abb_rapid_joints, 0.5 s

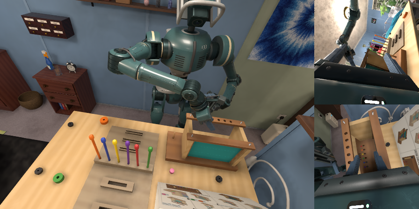R joints 102 31 -102 97 -70 46 -16, 499 12 245, 15 61 -78, 97 -25 -1, 42. L joints -10 43 -28 123 148 -36 -22, 314 51 185, 27 -93 26, 7 -25 -96, 110. Torso joints 506. Base. Camera 858 -318 719, -71 15 -69, 13 99 9
T_ROB_R: MoveAbsJ [102.5,31.4,-101.6,97.2,-69.7,46.2,-15.8], vmax, fine, tool0;
T_ROB_R: g_MoveTo 42.0;
T_ROB_L: MoveAbsJ [-10.3,43.0,-28.0,123.0,147.7,-35.7,-22.4], vmax, fine, tool0;
T_ROB_L: g_MoveTo 110.0;
Set_torso [506.2];
Set_base [0.0,0.0,0.0];

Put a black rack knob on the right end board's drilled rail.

T_ROB_R: MoveAbsJ [102.5,31.8,-101.5,97.5,-69.7,46.2,-15.9], vmax, fine, tool0;
T_ROB_L: MoveAbsJ [-10.3,43.0,-28.2,123.3,147.5,-35.3,-22.4], vmax, fine, tool0;
Set_base [-17.0,-16.9,-2.3];
